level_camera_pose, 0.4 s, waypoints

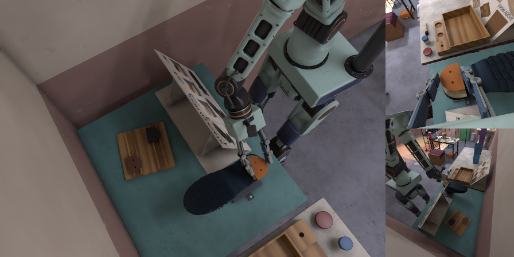R 174 914 275, 34 76 -55, -85 0 -53, 55. Base. Camera 1130, -3 92 39, 100 3 0
R543728319534576445415500447055 B500500500

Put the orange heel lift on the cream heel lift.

R542729322534576445415500447046
